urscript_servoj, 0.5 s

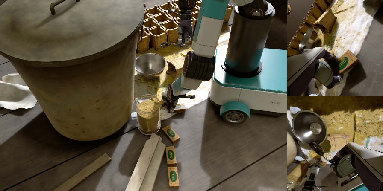R joints 48 59 -90 108 60 -21 139, 318 -106 226, 3 95 -30, -10 -30 -95, 0, tips 15 41 121, 24 53 121, 7 55 123, -8 29 64, -17 31 56. L joints 34 36 -78 68 17 -6 -9, 319 169 23, 9 17 -98, -29 95 14, 37, tips 15 -20 122, 24 -72 123, 6 -72 122, -8 -28 66, -16 -31 57. Torso joints 6. Camera 181 1194 1204, 18 -66 -72, -97 -22 -4
servoj([0.8440, 1.0301, -1.5771, 1.8784, 1.0502, -0.3623, 2.4317]) # right
rq_move(255) # right
set_thumb([0.015, 0.041, 0.121]) # right
set_index([0.024, 0.053, 0.121]) # right
set_middle([0.007, 0.055, 0.123]) # right
set_ring([-0.008, 0.029, 0.064]) # right
set_little([-0.017, 0.031, 0.056]) # right
servoj([0.5973, 0.6344, -1.3612, 1.1885, 0.3006, -0.1001, -0.1630]) # left
rq_move(154) # left
set_thumb([0.015, -0.020, 0.122]) # left
set_index([0.024, -0.072, 0.123]) # left
set_middle([0.006, -0.072, 0.122]) # left
set_ring([-0.008, -0.028, 0.066]) # left
set_little([-0.016, -0.031, 0.057]) # left
set_torso([0.006])

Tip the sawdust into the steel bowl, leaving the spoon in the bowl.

servoj([0.8472, 1.0283, -1.5775, 1.8775, 1.0534, -0.3647, 2.4288]) # right
set_thumb([0.017, 0.052, 0.116]) # right
set_index([0.022, 0.046, 0.118]) # right
set_middle([0.006, 0.051, 0.120]) # right
set_ring([-0.008, 0.029, 0.063]) # right
set_little([-0.017, 0.031, 0.057]) # right
servoj([0.5943, 0.6327, -1.3570, 1.1865, 0.2988, -0.0998, -0.1632]) # left
rq_move(195) # left
set_thumb([0.017, -0.030, 0.120]) # left
set_index([0.023, -0.066, 0.122]) # left
set_middle([0.006, -0.068, 0.121]) # left
set_ring([-0.008, -0.028, 0.063]) # left
